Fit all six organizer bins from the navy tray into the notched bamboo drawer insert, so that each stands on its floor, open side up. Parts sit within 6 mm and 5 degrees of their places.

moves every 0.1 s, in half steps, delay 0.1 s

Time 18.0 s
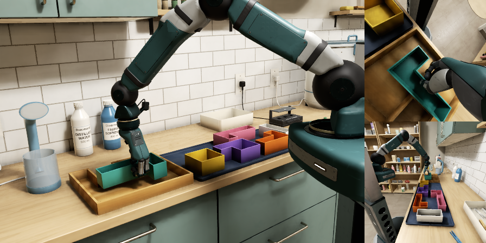C515 R462597488464582545554557438000t518551620i522560602m505562609e527481458

R500512500
hold
hold
hold
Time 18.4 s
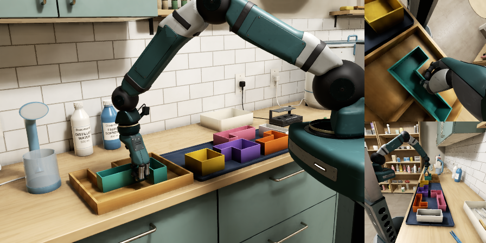C515 R462600488464582545554557438000t518551620i522560602m505562608e526483459

Rt497484505i500499500m500499500
Rt496481506
Rt496481506i500501500
Rt498487503i500501500m500501500
Rt500499500
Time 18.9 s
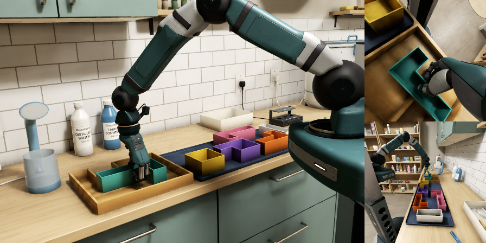C515 R462600488464582545554557438007t516538624i522560602m505561608e526483459

Rt501504499
hold
hold
Rt500502499
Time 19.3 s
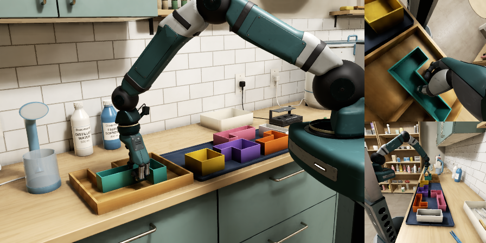C515 R462600488464582545554557438011t515535625i522561602m505562609e526483459

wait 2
R502492499
R503480498
R502458499
R504440502500504500500
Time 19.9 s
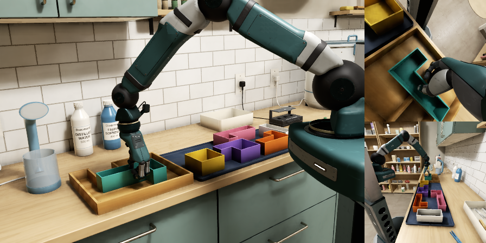C515 R462598488464582545554557438009t515537624i522561602m505562609e527482458

R516434518500520500500
R535444539502540499500
R555466564502564499500
R568488579503582500500
